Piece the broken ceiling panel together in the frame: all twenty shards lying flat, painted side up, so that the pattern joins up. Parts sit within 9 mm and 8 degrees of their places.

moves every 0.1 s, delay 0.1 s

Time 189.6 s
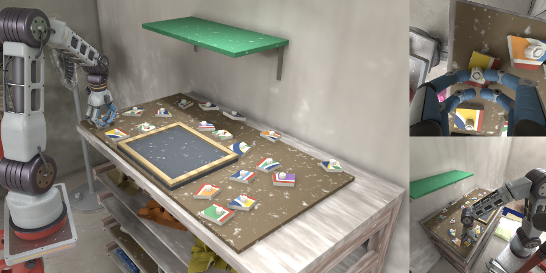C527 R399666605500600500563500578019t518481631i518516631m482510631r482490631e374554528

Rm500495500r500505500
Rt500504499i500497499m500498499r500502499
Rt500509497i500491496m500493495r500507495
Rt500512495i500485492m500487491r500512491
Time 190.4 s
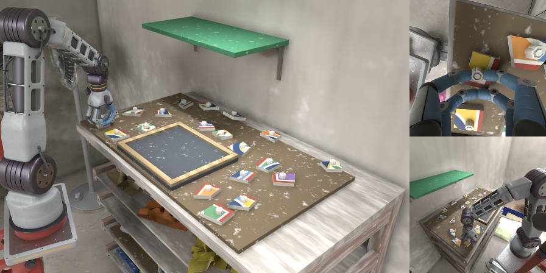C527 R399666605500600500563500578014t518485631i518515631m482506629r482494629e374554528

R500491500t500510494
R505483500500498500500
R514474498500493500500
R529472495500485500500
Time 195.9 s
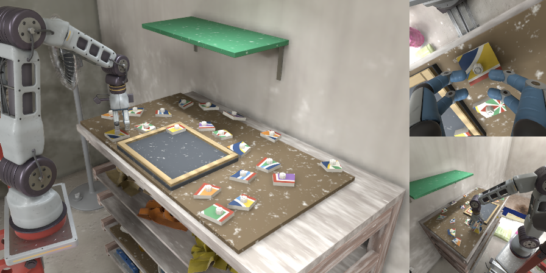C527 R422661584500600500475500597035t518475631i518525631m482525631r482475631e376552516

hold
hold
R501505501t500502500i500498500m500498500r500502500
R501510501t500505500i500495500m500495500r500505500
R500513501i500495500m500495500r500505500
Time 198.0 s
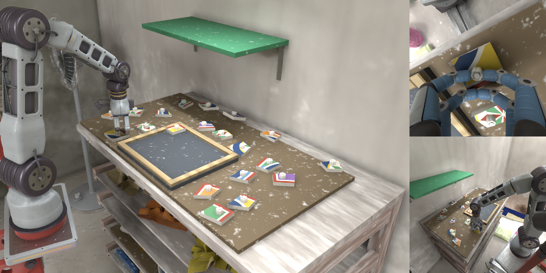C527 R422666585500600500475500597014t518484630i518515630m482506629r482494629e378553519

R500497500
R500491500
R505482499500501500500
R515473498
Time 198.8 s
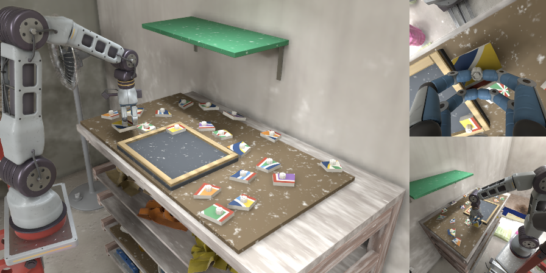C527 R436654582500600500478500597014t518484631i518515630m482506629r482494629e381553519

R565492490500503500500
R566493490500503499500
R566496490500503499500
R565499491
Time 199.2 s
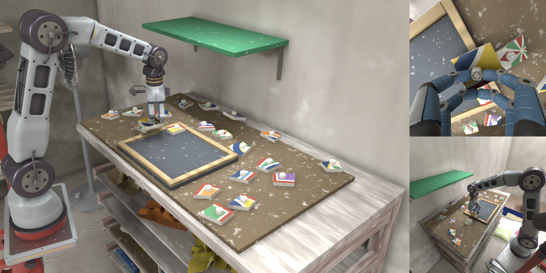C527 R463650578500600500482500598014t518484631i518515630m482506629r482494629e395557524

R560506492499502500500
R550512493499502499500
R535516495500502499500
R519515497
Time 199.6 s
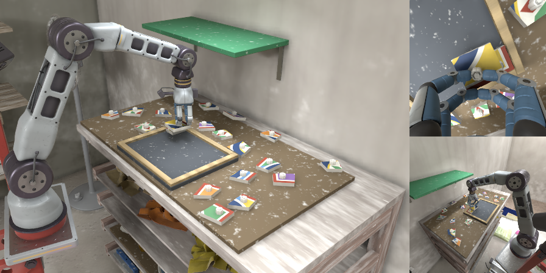C527 R486653575500600499484501599014t518484631i518515630m482506629r482494629e410564528

R507511499
R502505500
R500501500
hold
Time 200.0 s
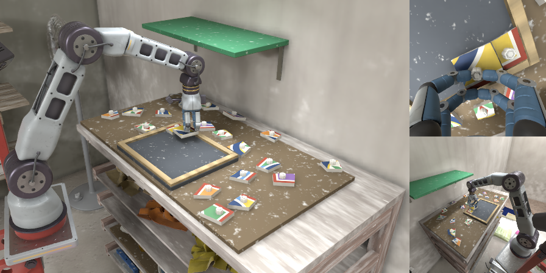C527 R489657574500600500485500599014t518484631i518515630m482506629r482494629e412565529

hold
R500500501500499501500
R500502502500498501500
R500505502
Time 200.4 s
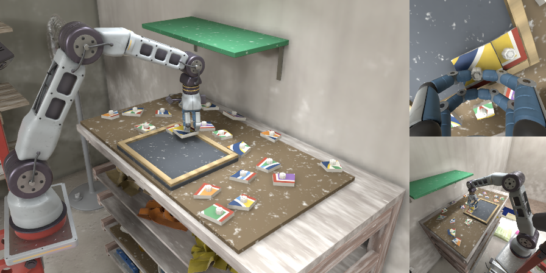C527 R489657575499600500484500599014t518484631i518515630m482506629r482494629e412565529

R500507501500499500500
R500509501
R500509502
R499507503
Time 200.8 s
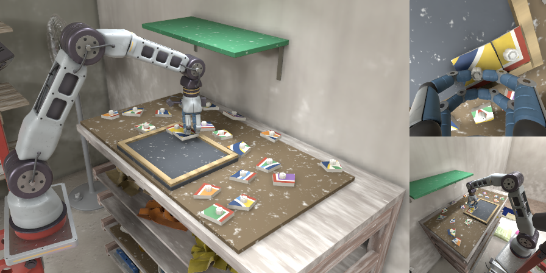C527 R489661575499600500483500599014t518484631i518515630m482506629r482494629e413566530

R499505502
R500503501
hold
hold
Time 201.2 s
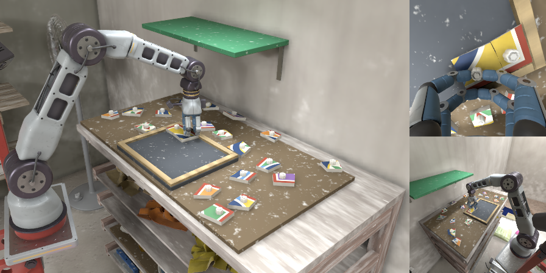C527 R489662576499600500483500599014t518484631i518515630m482506629r482494629e414567530

hold
R500500500t500506497i500491496m500493496r500507496
Rt500499500i500499500m500499500r500501500
R500499500i500501500m500501500r500499500
R500498500t500499500
R500493500i500501500m500501500r500499500
R499487502t500499500m500501500r500499500
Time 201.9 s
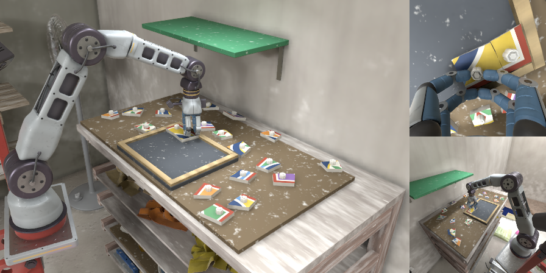C527 R489661576499600500483500599018t518482631i518516631m482507630r482493630e413566530

R494481512500497499500t500495500i500504500m500505500r500495500
R489479525500492498500t500493500i500508500m500512500r500488500
R481484541501485497500t500491500i500511500m500516501r500484501
R476492552502479496500t500495500i500507500
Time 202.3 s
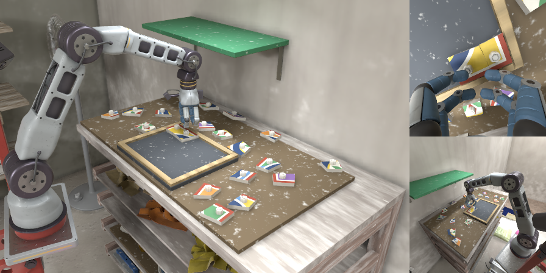C527 R485654585502600500473500596031t518476631i518523631m482517630r482483630e410565533

R472501558503474495500t500499500
R472507557503472494500i500499500m500504500
R472511556504471495500
R472511556505471495500r500499500
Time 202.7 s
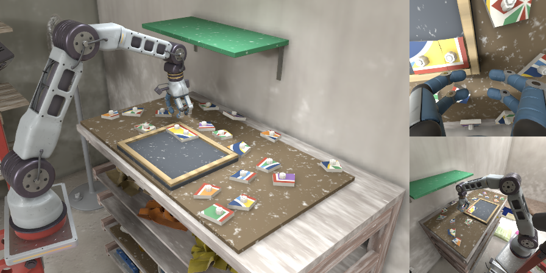C527 R474655608508599506439501579035t518474631i518525631m482525631r482476631e405566541

R472510556506472496500
R471508555505474496500
R474505549505479497500
R478502542504484498500
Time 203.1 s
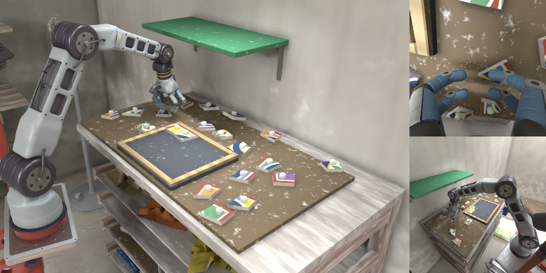C527 R463659630510598515415501553034t518475631i518525631m482525631r482475631e402569549

R486502529503490499500
R491504518
R496503508
hold
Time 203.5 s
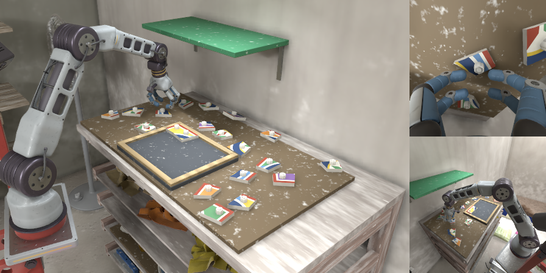C527 R458660639510598518411500545034t518475631i518525631m482525631r482475631e401571553

hold
hold
R500505499t500504500i500496500m500496500r500504500
R500509499t500505500i500495500m500495500r500505500
R500512499t500505500i500495500m500495500r500505500
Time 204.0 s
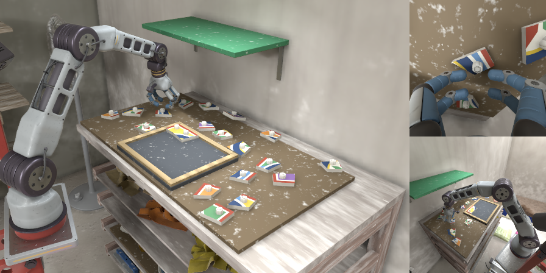C527 R458661639510598519411500545031t518477631i518523631m482524631r482477631e402571554

R500511500i500495500m500495500r500505500
R500509500t500502500i500495500m500495500r500505500
R500505500t500502500i500495500m500495500r500505500
R500502500t500503500i500495500m500495500r500505500
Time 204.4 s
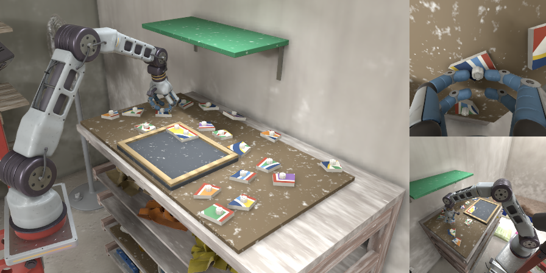C527 R458664639510598519411500545021t518481631i518517631m482518631r482483631e402572554

Rt500504500i500495500m500495500r500505500
Rt500499500i500500499m500495500r500505500
Rt500499499m500495500r500505500
Ri500500499m500495500r500505500
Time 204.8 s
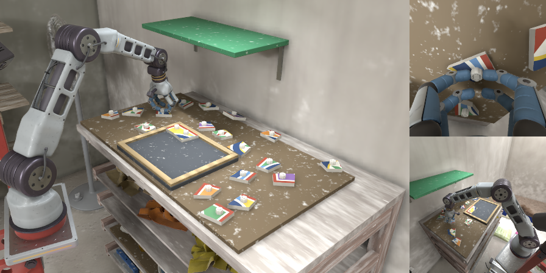C527 R458665639510598519411500545018t518482631i518516631m482512631r482488631e402572554

Rm500495500r500505500
Rm500495500r500506500
Rt500504499i500498499m500498498r500502498
Rt500508497i500492496m500493495r500507495
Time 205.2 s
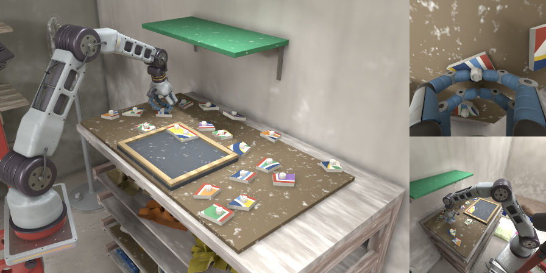C527 R458665639510598519411500545019t518481631i518516631m482507631r482494631e402572554

Rt500511495i500486493m500488491r500512491
Ri500486493
Rt500509496i500485493m500488493r500512493
hold
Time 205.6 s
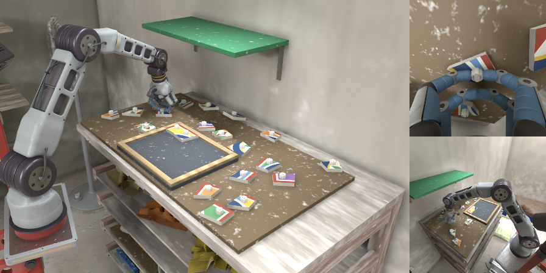C527 R458665639510598519411500545015t518484630i518515630m482506629r482495629e402572554

R500497500i500485492
R500491500
R503484495500503500500
R509478485500509500500
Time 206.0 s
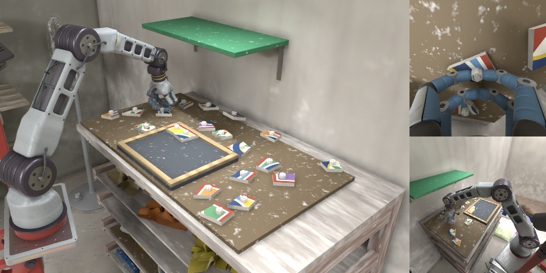C527 R458663639510598519411500545014t518484630i518515631m482506629r482495629e402571553

R516479473500518500500
R521485463500528500500
R524492457499535500500
R524494455499538500500t500510495i500484491m500488493r500513492
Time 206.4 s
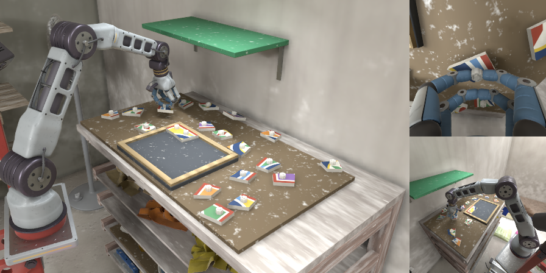C527 R465656627514598515428500569014t518484630i518515631m482506629r482495629e401567546

R523495457499539500500t500511494i500483490m500487492r500514491
R522494458500540499500
R520494459500540499500
R519492460499541499500
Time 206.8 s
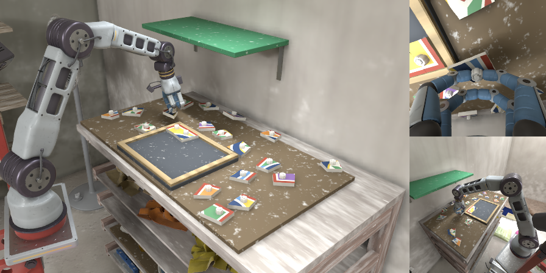C527 R475653609520598506474500597014t518484630i518515631m482506629r482495629e401564539

R518493461499541500500
R517492461500541500500
R516493460500541500500
R515493460499541500500
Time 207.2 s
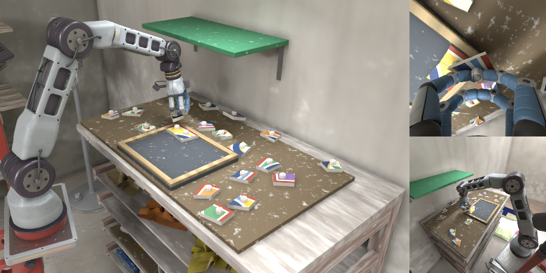C527 R481650593520598494530499595014t518484630i518515631m482506629r482495629e403563535

R516495459499541500500
R516496459499541499500
R516500457499540499500
R515503456500539500500
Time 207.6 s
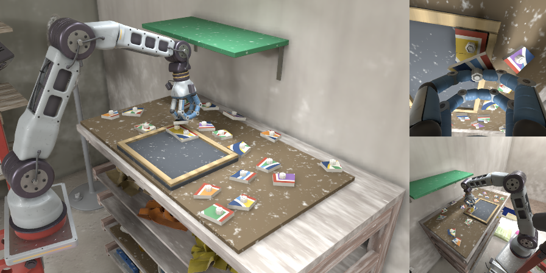C527 R488649576513598484577500564014t518484630i518515631m482506629r482495629e407563531

R515508458500536500500
R514512464500530500500
R510515474499521500500
R506514485499512500500
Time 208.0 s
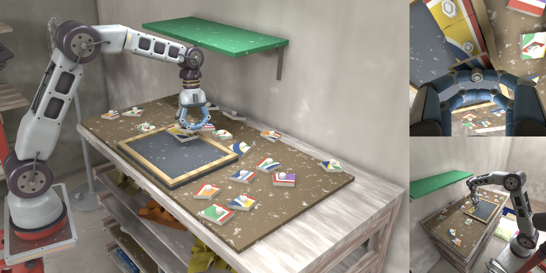C527 R493652560504598480598500522014t518484630i518515631m482506629r482495629e412565527

R502511494
hold
R500501500
hold
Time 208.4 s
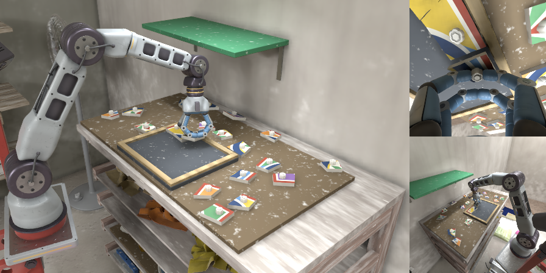C527 R494656557503598479599500515014t518484630i518515631m482506629r482495629e413566528

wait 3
R500502501501500499500
R501503502501501499500
R501506502
R501508501
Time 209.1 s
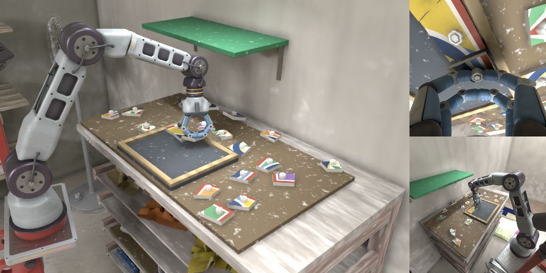C527 R494657558504598480599499515014t518484630i518515631m482506629r482495629e414566528

R500509501
R500508501
R500507502
R500505502
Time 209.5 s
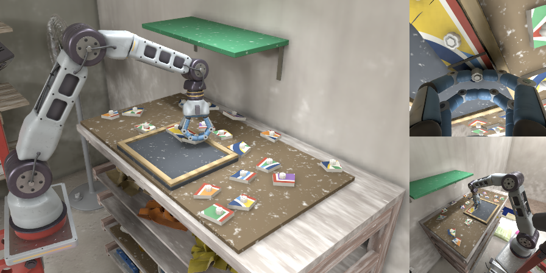C527 R494660558504598480599499514014t518484630i518515631m482506629r482495629e415566528

R500503501
hold
hold
R500500500t500505497i500491495m500493496r500507496
Rt500499500i500499500m500499500r500501500
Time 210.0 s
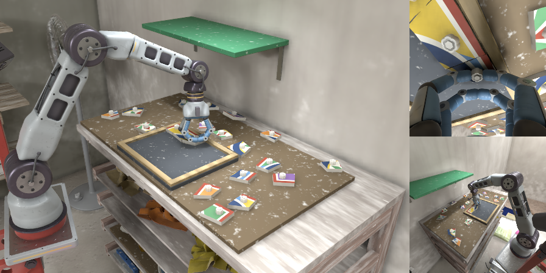C527 R494661559504598480599499514015t518484630i518515631m482506629r482495630e415567529

R500499500i500501500m500501500r500499500
R500498500
R500493500t500500499m500501499r500499499
R501488498t500499499i500501499
R505482490501501500500t500495500i500505500m500504500r500496500
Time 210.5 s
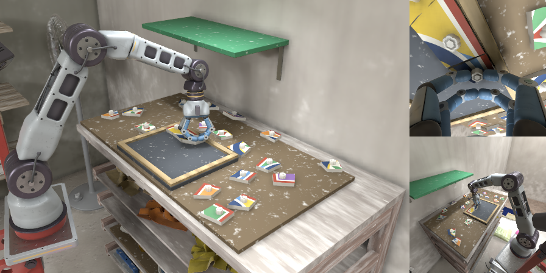C527 R494658558504598480599499515018t518483630i518516631m482508629r482493630e414566528

R511480479501504500500t500493501i500508500m500512501r500488501
R521483465502508500500t500491501i500510500m500516501r500483501
R529490456504511501500t500494501i500507500
R536496453505513501500t500498501i500503500
